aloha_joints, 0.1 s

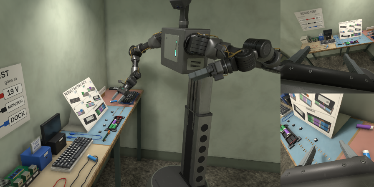R joints 50 63 -123 108 35 -25 -114, 448 -347 71, 73 30 -62, 37 -93 0, 79. L joints 104 131 -83 118 -52 40 -132, 282 563 471, 79 -47 -40, -60 -73 -32, 110. Torso joints 929. Base. Camera 773 1378 703, -28 -91 -31, -96 30 0
[1.816, 2.286, -1.443, 2.061, -0.899, 0.701, -2.301, 1.00, 0.878, 1.095, -2.140, 1.879, 0.612, -0.434, -1.984, 0.72, 0.929, 0.000, 0.000, 0.000]

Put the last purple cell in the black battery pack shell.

[1.816, 2.283, -1.445, 2.059, -0.899, 0.699, -2.300, 1.00, 0.899, 1.105, -2.080, 1.776, 0.544, -0.471, -1.810, 0.72, 0.929, 0.000, 0.000, 0.000]
